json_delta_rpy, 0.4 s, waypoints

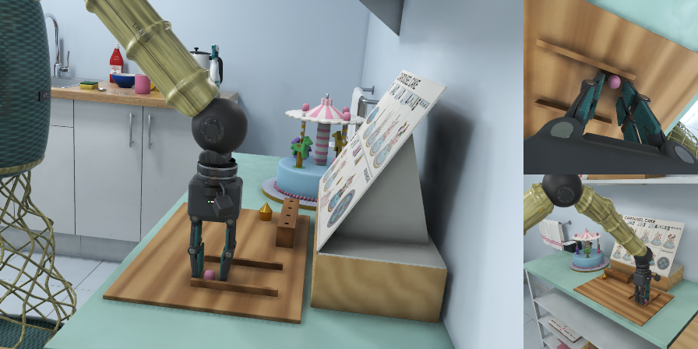R 750 -597 872, 0 0 -100, -100 -1 0, 32. Base. Camera 852 -1409 1244, -4 97 -25, 100 6 8

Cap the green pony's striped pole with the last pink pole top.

{"arm": {"position": {"x": -0.3, "y": -0.6, "z": -2.3}, "rotation": {"roll": -0.1, "pitch": -0.1, "yaw": 0.8}, "grip": 0.00}, "base": {"forward": -0.1, "left": 0.0, "turn_left": 0.0}}
